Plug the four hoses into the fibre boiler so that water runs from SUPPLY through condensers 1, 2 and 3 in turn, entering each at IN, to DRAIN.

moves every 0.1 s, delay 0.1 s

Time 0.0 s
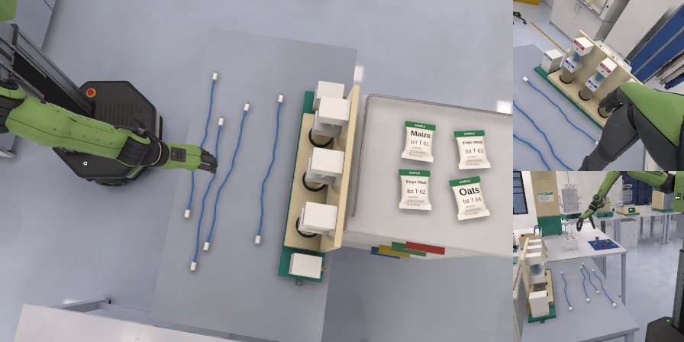C577 R455784321500600500600500501096t515488623i521606624m504606625r487607622e381683322

hold
Rm500498500
Ri498500500m500481499r500489501
Ri496500500m500456485r500458494
Ri495500500m502445462r502436467
Rm502458456r503449447
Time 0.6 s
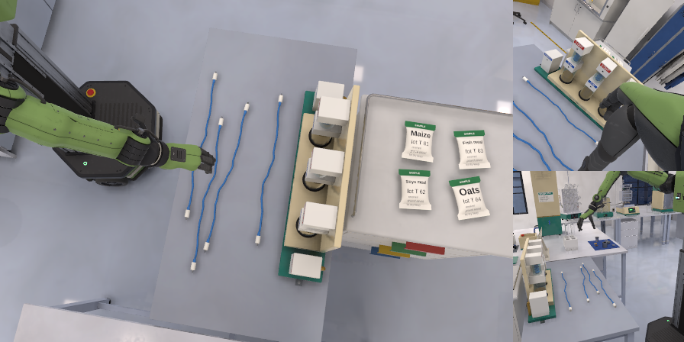C577 R455784321500600500600500501086t515488623i518605624m504573618r487578620e381683322

Ri498500500m502482468r502477457
Rr501496479
Rm500499494r500499493
Rt500501500i500499500m500500496r500500495
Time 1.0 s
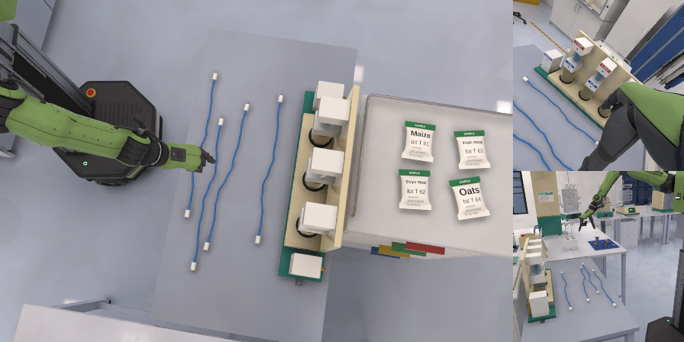C577 R455784321500600500600500501072t515488623i516605624m506544578r490540571e381683322

R495499490501502497500t500509501i500491501r500501496
R487497473502505492500t500513501i500488501
R478498462503508488500t500514499i499485495
R473501460503510486500t500512493i500486489
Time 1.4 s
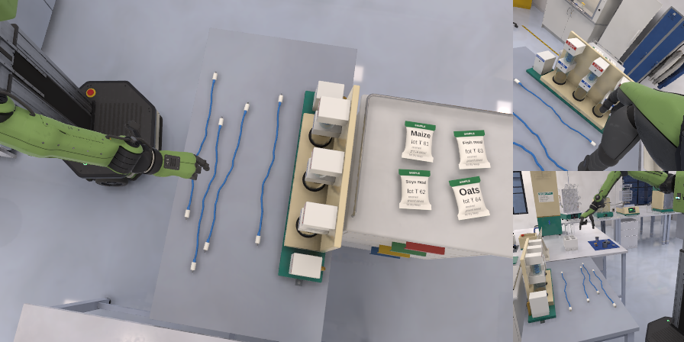C577 R452784314508600501600493496056t515498624i516594625m506544575r490540566e376685316

R471507465503511486500t500513486i501486483
R472512474504511487500t500511485i501489488
R473518486505512487500t501512489i501490494
R475523497505512488500t502512494i501490498
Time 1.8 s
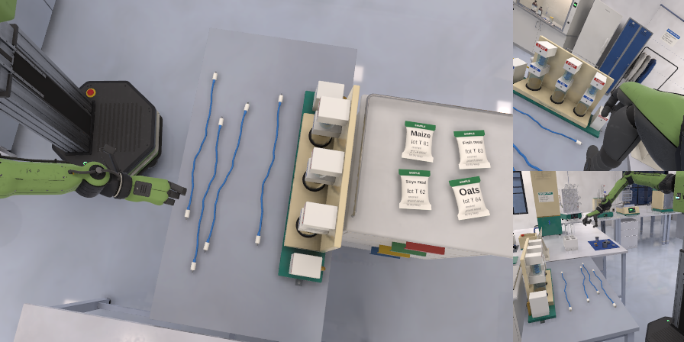C577 R441787300528596504594473479031t516514610i516576608m506544575r490540566e350700299

R479527509507512489500i500494500
R485528521508512489500t500503499i500496500
R492526532508511491500i500498500
R499522539508509493500
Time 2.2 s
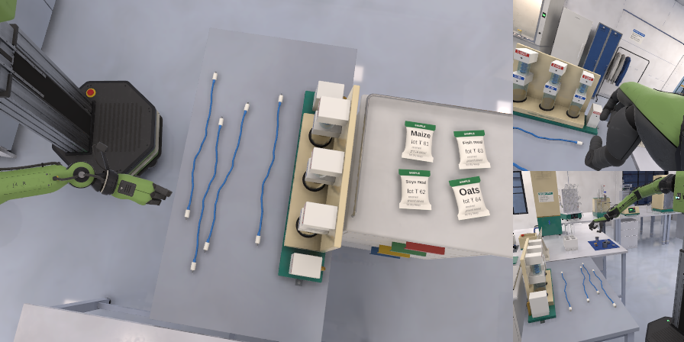C577 R433798305545589507583462459018t517524606i517569608m506544575r490540566e327732296

R505516542508506494500t500503500
R508511544508505495500t500501500i500497499m500500499
R509506543508504496500t501505498i501493497m500500497r500500497
R510502543508502496500t500501499i500498499m500499500r500500499
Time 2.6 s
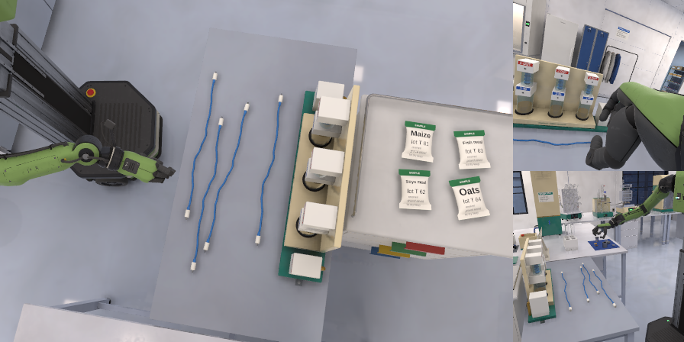C577 R436804324552584513576461447015t516525606i517567607m506544574r490540566e320763310

R508500532506501497500t501501501i500502501m500500501r500500501
Rr500500502
R500500503t500500501r500500501
hold
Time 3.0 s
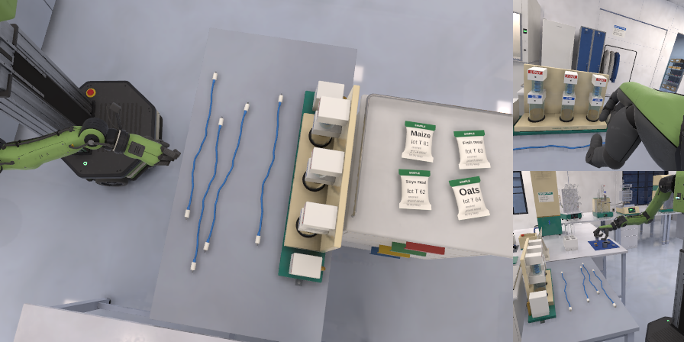C577 R439804334555581517573462444014t517526607i518567608m506544574r490540566e322777322

hold
B500500497
B500500489
B500500477
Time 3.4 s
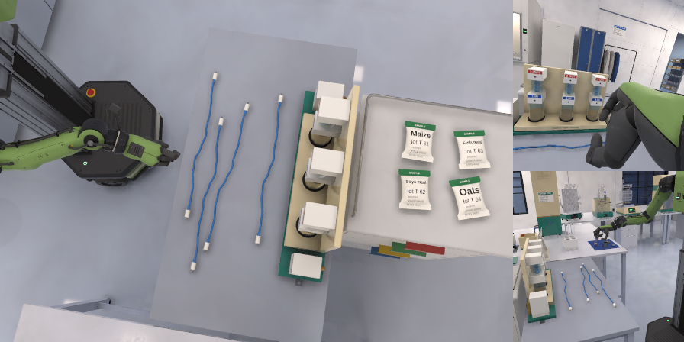C577 R438804334555581517573462443014t517527607i518567608m506544574r490540566e321777322

R499500498 B500500465
B500500455
B500500446
R499500500 B500500438
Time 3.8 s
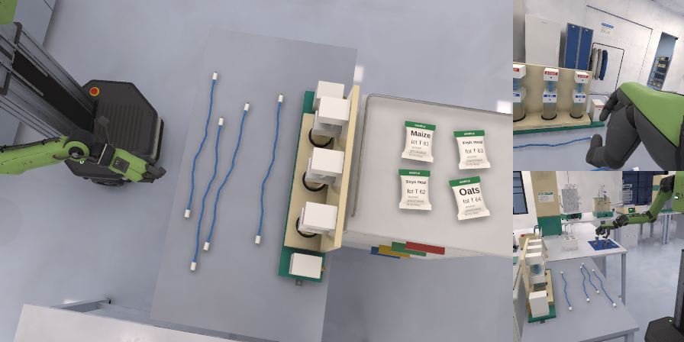C577 R427804319557581511567462436014t517527607i518567608m506544574r490540566e312777321

B500500431
B500500425
R499500500500501500500 B500500422
B500500421
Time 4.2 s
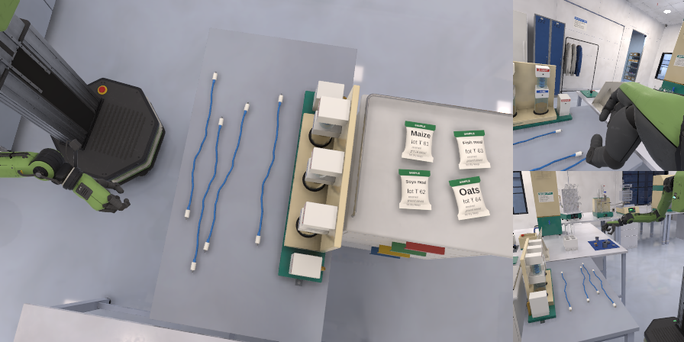C577 R403804297558582499552462423014t517527607i518567608m506544574r490540566e291777322

R500499500500500500500 B500500420
B500500422
B500500425
B500500430
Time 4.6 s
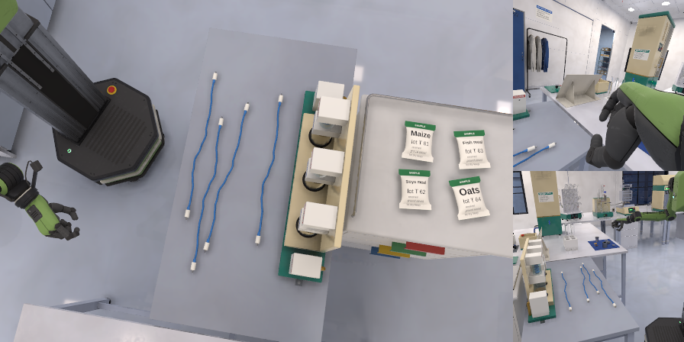C577 R371804278556582485532463413014t517527607i518567608m506544574r490540566e268776329

R501500500 B500500436
B500500444
B500500453
R502500500 B500500464
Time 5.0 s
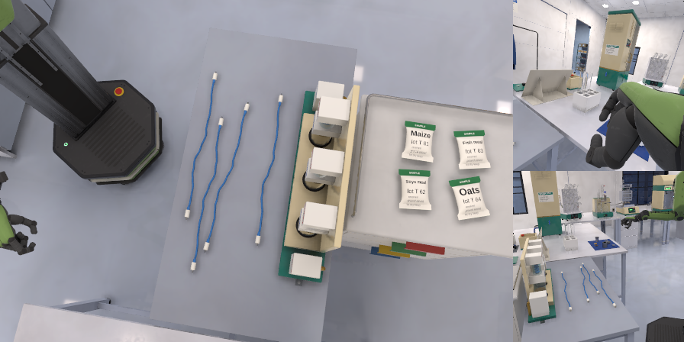C577 R344804269552582475515463409014t517527607i518567608m506544574r490540566e251776339

B500500475
R502500500 B500500486
R502500501 B502500495
B510500500
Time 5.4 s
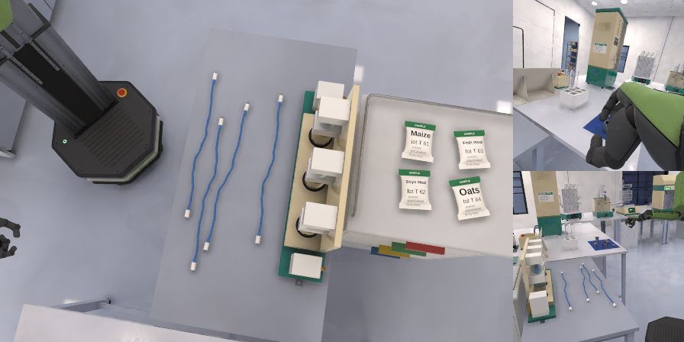C577 R334804267551582472509462408014t517527607i518567608m506544574r490540566e245777344

B522500501
B534500501
B545500500
B554500500
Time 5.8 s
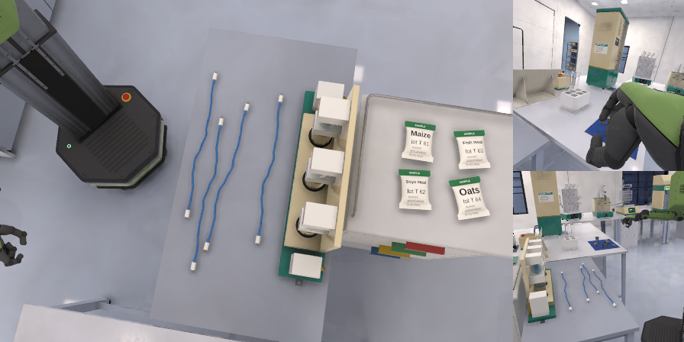C577 R341804260551581472509462408014t517527607i518567608m506544574r490540566e251777338

B560500500
B563500500
B565500500
B565500500
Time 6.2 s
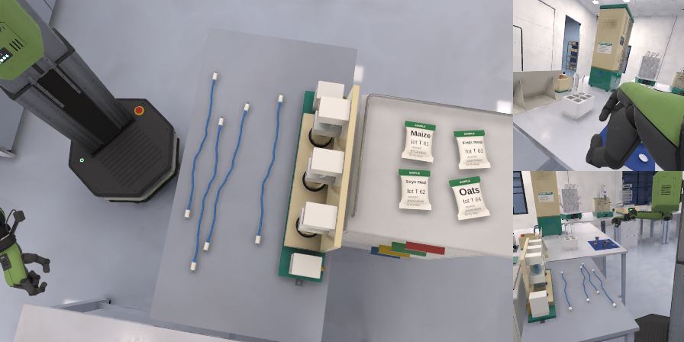C577 R360804241551582472509462408014t517527607i518567608m506544574r490540566e268777320

B561500500
B555500500
B547500500
B537500500
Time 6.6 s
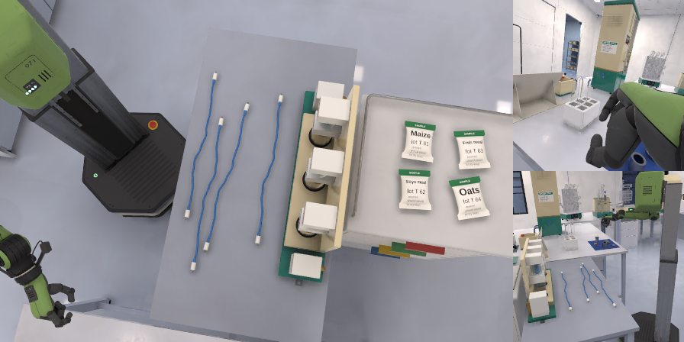C577 R378805222550582472509463408014t517527607i518567608m506544574r490540566e286777301

B525500500
B513500500
B504500502
B500500508
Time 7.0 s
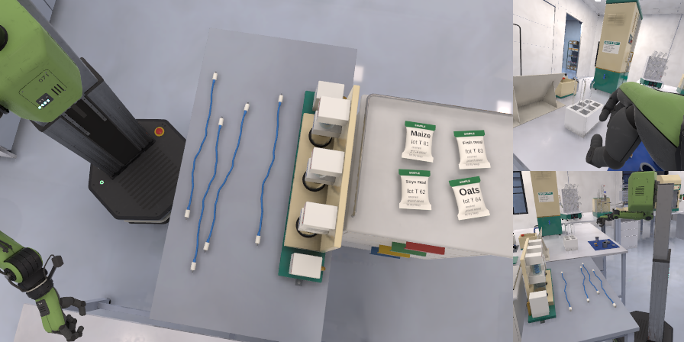C577 R384805216550582472509463408014t517527607i518567608m506544574r490540566e295777293

B499500516
B499500525
B500500532
R502500499 B500500540
